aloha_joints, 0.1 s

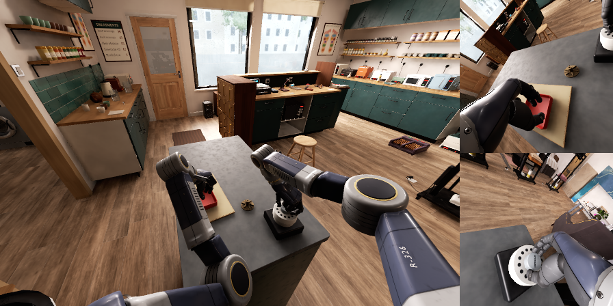R joints -1 90 -104 40 82 -113 150, 569 -129 971, 1 -1 -100, -38 -93 0, 36, tips 15 21 124, 23 72 125, 5 72 126, -10 43 56, -22 42 51. L joints -37 56 58 100 -26 -98 -45, 546 189 1011, 0 0 -100, -97 23 0, 20, tips 15 -29 124, 24 -65 125, 6 -64 126, -10 -40 66, -22 -39 59. Torso joints 608. Base. Camera 122 16 1490, 83 15 -54, 17 -98 0
[-0.648, 0.975, 1.004, 1.740, -0.450, -1.705, -0.780, 0.21, 0.015, -0.029, 0.124, 0.024, -0.065, 0.125, 0.006, -0.064, 0.126, -0.010, -0.040, 0.066, -0.022, -0.039, 0.059, -0.020, 1.562, -1.811, 0.696, 1.432, -1.980, 2.626, 0.38, 0.015, 0.021, 0.124, 0.023, 0.072, 0.125, 0.005, 0.072, 0.126, -0.010, 0.043, 0.056, -0.022, 0.042, 0.051, 0.608, 0.000, 0.000, 0.000]

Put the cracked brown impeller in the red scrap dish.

[-0.651, 0.976, 1.006, 1.742, -0.452, -1.705, -0.782, 0.21, 0.015, -0.029, 0.124, 0.024, -0.065, 0.125, 0.006, -0.064, 0.125, -0.010, -0.040, 0.066, -0.021, -0.039, 0.059, 0.025, 1.593, -1.850, 0.834, 1.415, -1.915, 2.531, 0.43, 0.015, 0.017, 0.124, 0.023, 0.076, 0.125, 0.005, 0.075, 0.126, -0.010, 0.043, 0.056, -0.022, 0.042, 0.051, 0.608, 0.000, 0.000, 0.000]
